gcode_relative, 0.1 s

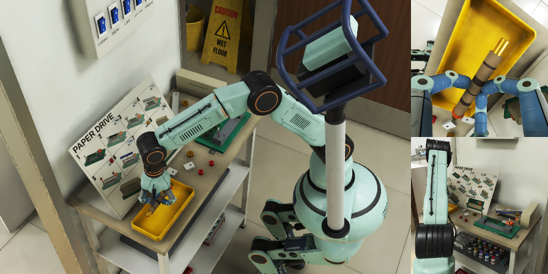R 443 352 57, 0 0 -100, 98 -18 0, 12, tips 0 -22 133, 8 7 130, -7 7 130. Base. Camera -7 1120 1272, 24 -65 -72, -94 -34 0

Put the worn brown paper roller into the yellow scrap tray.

G91 G1 X-0.6 Y-0.5 Z-6.7 A0.4 B0.0 C-0.2 S0.3
